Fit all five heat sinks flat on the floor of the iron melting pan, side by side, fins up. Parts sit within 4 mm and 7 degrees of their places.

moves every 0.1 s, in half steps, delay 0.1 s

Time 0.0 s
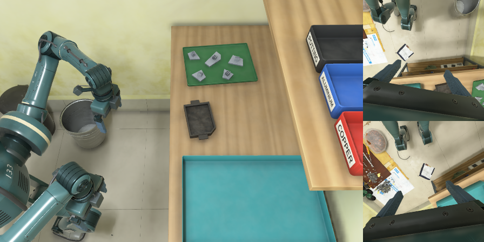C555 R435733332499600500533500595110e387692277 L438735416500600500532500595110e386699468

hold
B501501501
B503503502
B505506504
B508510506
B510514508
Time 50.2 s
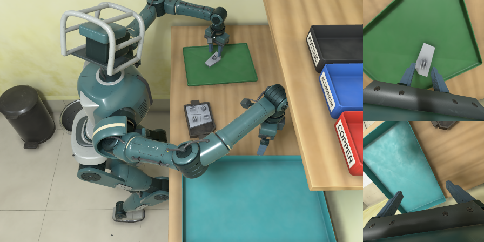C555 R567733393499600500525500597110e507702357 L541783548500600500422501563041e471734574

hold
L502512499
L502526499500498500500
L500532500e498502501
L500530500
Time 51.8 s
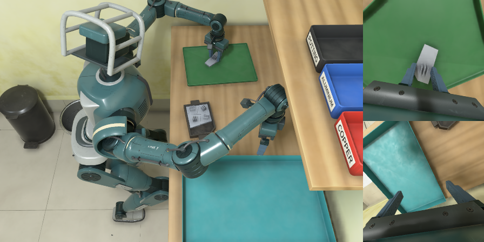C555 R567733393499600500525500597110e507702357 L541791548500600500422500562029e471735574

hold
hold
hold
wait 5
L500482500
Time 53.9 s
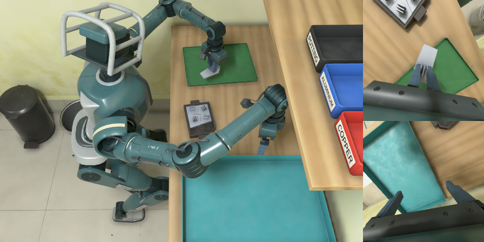C555 R567733393499600500525500597110e507702357 L534768500500600500439500579016e491724558

L479502373500518500500
L479502373498520501500e557484414
L482504374498520501500
L482508374499518498500
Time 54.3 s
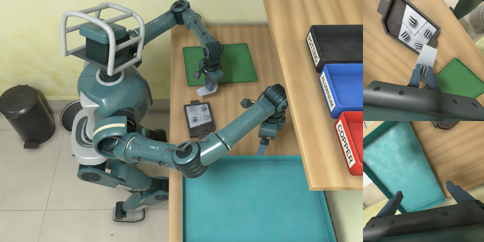C555 R567733393499600500525500597110e507702357 L529768473500600500450500587016e503721540

L481516377500518500500
L484526395498516501500
L487534415498512501500
L491538442497508499500
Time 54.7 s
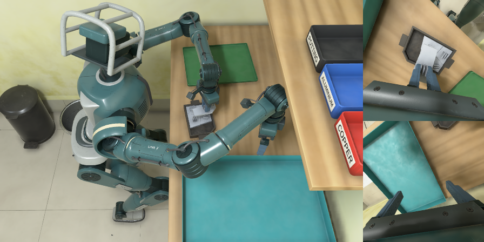C555 R567733393499600500525500597110e507702357 L526772451500600500460500592016e509722524

L494540462
L497532482500502500500
L500524494500502500500
hold
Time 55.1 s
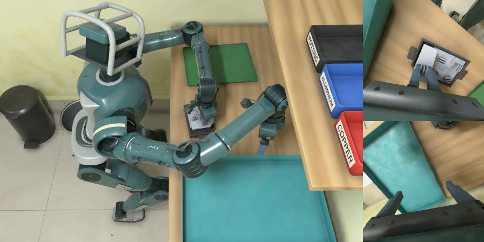C555 R567733393499600500525500597110e507702357 L524780442500600500464500593016e512727516

hold
hold
L500500500
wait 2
L500510500
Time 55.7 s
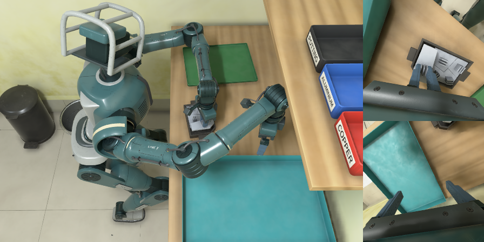C555 R567733393499600500525500597110e507702357 L524781442500600499465501594016e512727516

L502522499e501504497
L500528500
L500526500
L500522500
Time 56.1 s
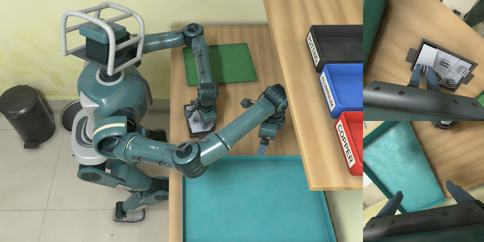C555 R567733393499600500525500597110e507702357 L525786441500600499465501594016e512729516

L500516500
L500510500
L500506500
L500504500
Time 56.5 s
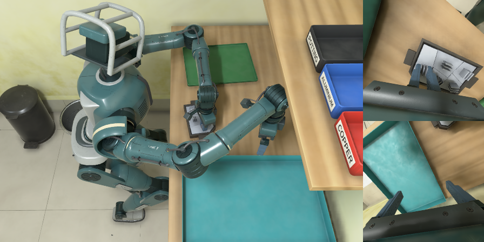C555 R567733393499600500525500597110e507702357 L525789442500600500465501594016e512730516

hold
L500502500
L500504500
hold
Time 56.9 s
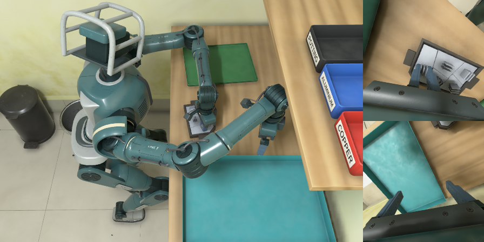C555 R567733393499600500525500597110e507702357 L525790442500600499465501594016e512731516

hold
hold
L500502500500500500510
L500502500500500500506
hold
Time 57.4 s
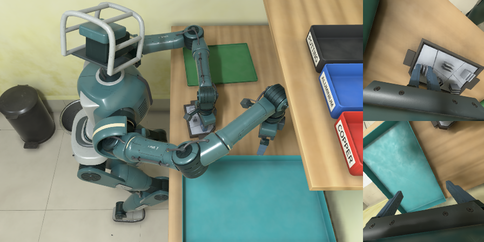C555 R567733393499600500525500597110e507702357 L525790442501600500465500594022e512731515

hold
L500492500
L500480500
L500462500500500500540
L499446503500500500540
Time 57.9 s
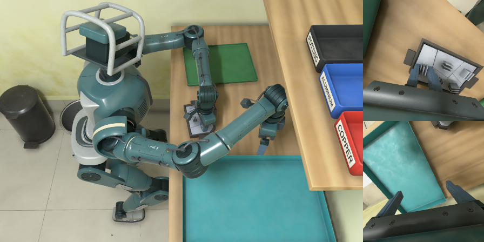C555 R567733393499600500525500597110e507702357 L525787442501600500465500594022e512729516

L496432506500500500540
L490420508500500500540
L485420512500500500540e489454511
L482434513500500500540
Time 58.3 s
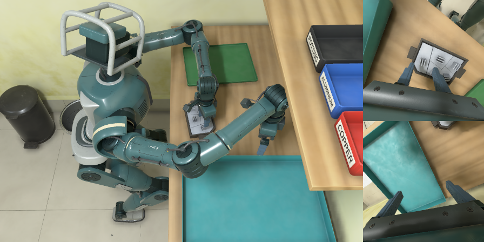C555 R567733393499600500525500597110e507702357 L523772443501600499465501594056e511721517

L482454513501500502540
L485470510501500502540
L492482507500500500532
hold
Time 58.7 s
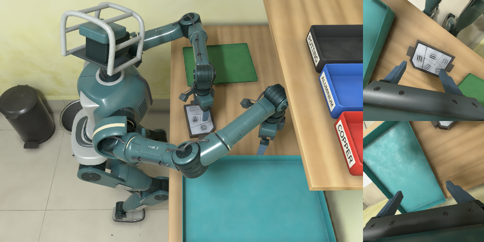C555 R567733393499600500525500597110e507702357 L520763445500600499465501594092e509717519

hold
hold
hold
hold
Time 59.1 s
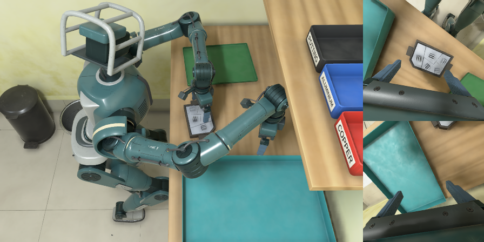C555 R567733393499600500525500597110e507702357 L520763445500600499465501594110e509717519

hold
hold
hold
hold
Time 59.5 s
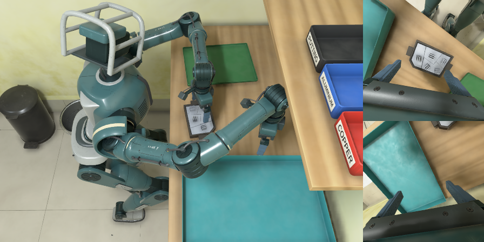C555 R567733393499600500525500597110e507702357 L520763445500600499465501594110e509717519

hold
hold
hold
hold
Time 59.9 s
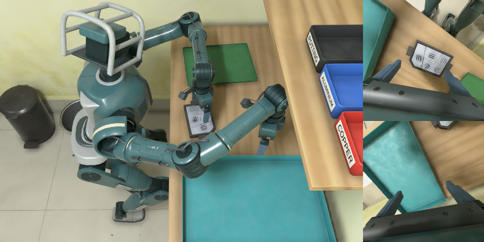C555 R567733393499600500525500597110e507702357 L520763445500600499465501594110e509717519

done
